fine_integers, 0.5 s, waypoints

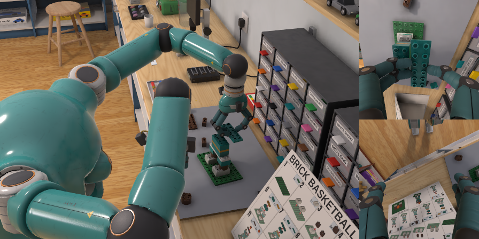R 366 -102 278, 0 1 -100, 9 100 1, 126, tips 0 -75 146, 12 74 147, -12 74 147. L 507 290 142, 1 0 -100, 91 43 1, 25, tips 0 22 130, 12 -20 131, -12 -20 131. Base. Camera 446 -827 955, -8 82 -57, 100 9 -1
36635,-10189,27759,1454,31376,124,12610,0,-7490,14558,1151,7364,14674,-1152,7364,14674,50658,29043,14223,16775,26411,79,2500,0,2198,12985,1151,-2018,13061,-1151,-2007,13079,0,0,0

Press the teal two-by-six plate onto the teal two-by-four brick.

36636,-10196,27740,1454,31378,124,12610,0,-7487,14559,1152,7360,14675,-1151,7360,14675,47518,27687,13988,16991,26526,-323,1043,0,1393,12575,1151,-1331,12765,-1152,-1324,12781,6,-3,0
